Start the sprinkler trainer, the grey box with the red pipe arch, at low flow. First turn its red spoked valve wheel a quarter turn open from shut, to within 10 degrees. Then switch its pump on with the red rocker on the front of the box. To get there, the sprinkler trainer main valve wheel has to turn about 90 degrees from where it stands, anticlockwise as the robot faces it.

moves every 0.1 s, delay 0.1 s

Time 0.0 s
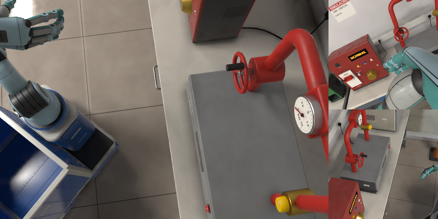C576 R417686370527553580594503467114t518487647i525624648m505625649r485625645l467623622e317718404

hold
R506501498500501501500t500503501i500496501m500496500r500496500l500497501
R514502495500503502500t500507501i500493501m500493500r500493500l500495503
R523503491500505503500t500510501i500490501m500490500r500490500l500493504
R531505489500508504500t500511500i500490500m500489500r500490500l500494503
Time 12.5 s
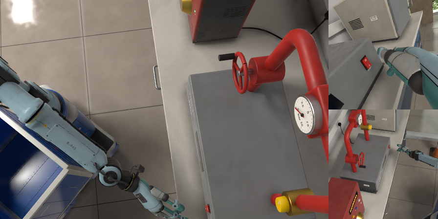C576 R514784248579558521526500403000t554604610i535643639m506559623r485568631l465582622e382709328

Rt489494502i499491504l508483456
Rt497497500m500500492l503501481
Rt499497501m500501494r500502494l501502493
R506503501t500498500
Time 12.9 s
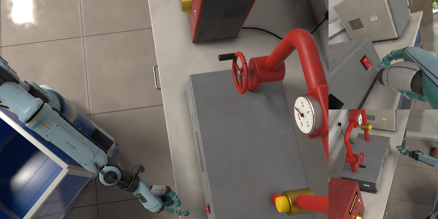C576 R514784248579558521526500403000t539595612i534631644m506547579r489543574l474544567e382709328

R515508502t500498500
R525512504
R530514505
R530511505
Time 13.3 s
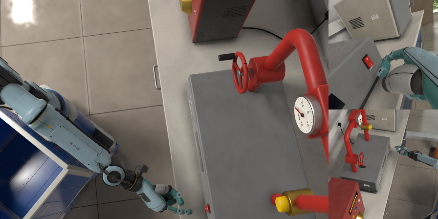C576 R518786249579558521526500403000t539593612i534631644m506548576r489545570l474545564e385711327

R526507504
R520503503
R517501502
R513500501
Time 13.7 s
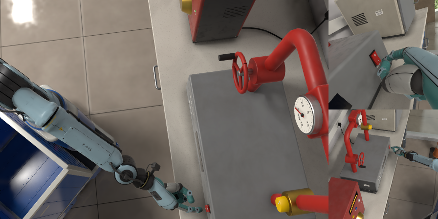C576 R527789250579558521526500403000t539593612i534631644m506548576r489545570l474545564e391714324

R511499501
R508499501
hold
R499500501i503500500
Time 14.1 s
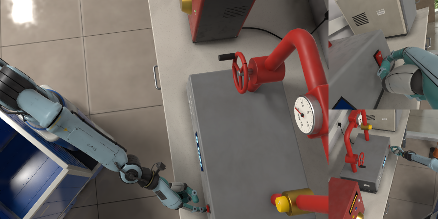C576 R530789250579558520525500403000t539593612i531630645m506548576r489545570l474545564e393716323

R493500500i504501500
R483499498i505501500
R472497496
R462493495i500499500
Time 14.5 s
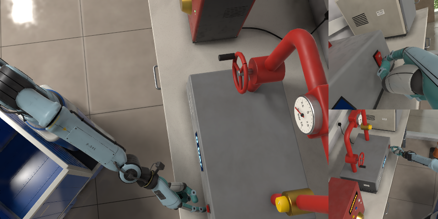C576 R529789250579558521525500403000t539593612i535631645m506548576r489545570l474545564e391715324

R456487494
R454483494i498500500
R455481494e472481514
R461482495
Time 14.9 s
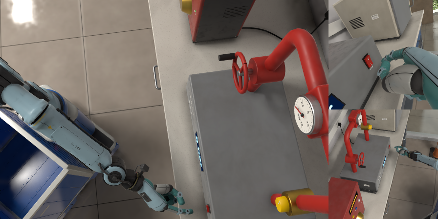C576 R514784248579557521526500403000t539593612i535631645m506548576r489545570l474545564e381708328

R468483496
R479489497
R489493498
hold
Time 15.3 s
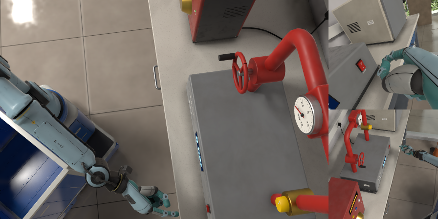C576 R504779247579557521526500403000t539593612i534631645m506548576r489545570l474545564e376705332

hold
hold
hold
hold
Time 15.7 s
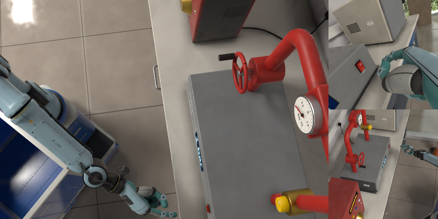C576 R503779247579558521526500403000t539593612i534631645m506548576r489545570l474545564e376704332

hold
hold
hold
hold
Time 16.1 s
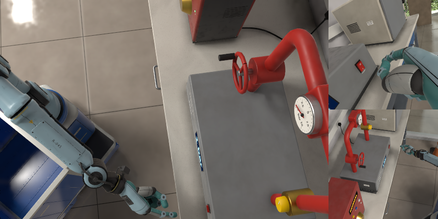C576 R503779247579558521526500403000t539593612i534631645m506548576r489545570l474545564e376704332

hold
hold
hold
hold
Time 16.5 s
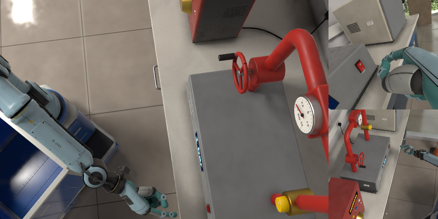C576 R503779247579558521526500403000t539593612i534631645m506548576r489545570l474545564e376704332

hold
hold
hold
hold
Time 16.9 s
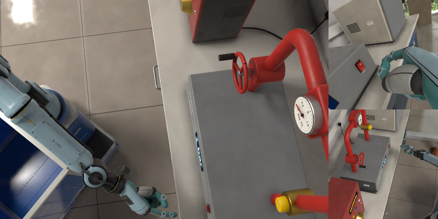C576 R503779247579558521526500403000t539593612i534631645m506548576r489545570l474545564e376704332

hold
hold
hold
hold
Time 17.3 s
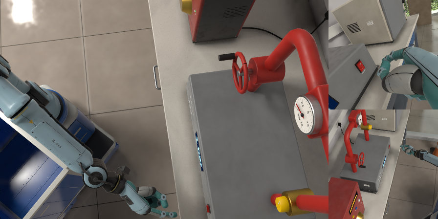C576 R503779247579558521526500403000t539593612i534631645m506548576r489545570l474545564e376704332

done
